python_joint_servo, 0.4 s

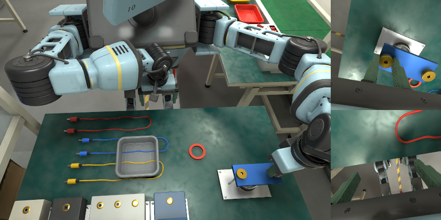R joints 144 6 -93 122 105 -79 115, 305 33 48, 0 1 -100, 0 -100 -1, 110. L joints 141 40 -92 69 99 -101 -145, 627 322 131, 0 0 -100, 10 -100 1, 25. Torso joints 265. Base. Camera 739 -3 644, -55 8 -83, 11 99 2
right.servo_j([2.518, 0.102, -1.629, 2.135, 1.834, -1.373, 2.000])
right.gripper.move(0.110)
left.servo_j([2.465, 0.706, -1.607, 1.210, 1.719, -1.770, -2.529])
left.gripper.move(0.025)
torso.move(0.265)
base.move(0.000, 0.000, 0.000)

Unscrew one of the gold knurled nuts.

right.servo_j([2.521, 0.102, -1.626, 2.135, 1.837, -1.375, 2.000])
left.servo_j([2.493, 0.706, -1.650, 1.208, 1.752, -1.750, -1.631])
left.gripper.move(0.000)
torso.move(0.264)
